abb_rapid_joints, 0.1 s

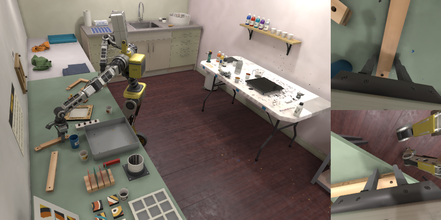R joints 101 19 -124 126 -100 59 23, 283 -62 16, 0 0 -100, -99 12 0, 40. L joints 84 87 -120 38 120 -61 -4, 240 775 15, 9 11 -99, 79 -62 0, 52. Torso joints 436. Base. Camera -621 1812 1097, 12 -82 -56, -98 -19 6
T_ROB_R: MoveAbsJ [101.4,19.0,-124.3,126.0,-99.6,58.9,23.5], vmax, fine, tool0;
T_ROB_R: g_MoveTo 40.3;
T_ROB_L: MoveAbsJ [84.4,87.3,-120.1,37.7,120.2,-60.5,-3.7], vmax, fine, tool0;
T_ROB_L: g_MoveTo 51.7;
Set_torso [435.8];
Set_base [0.0,0.0,0.0];

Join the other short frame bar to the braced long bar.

T_ROB_L: MoveAbsJ [84.4,87.4,-120.1,37.8,120.1,-60.5,-3.7], vmax, fine, tool0;
T_ROB_L: g_MoveTo 24.8;
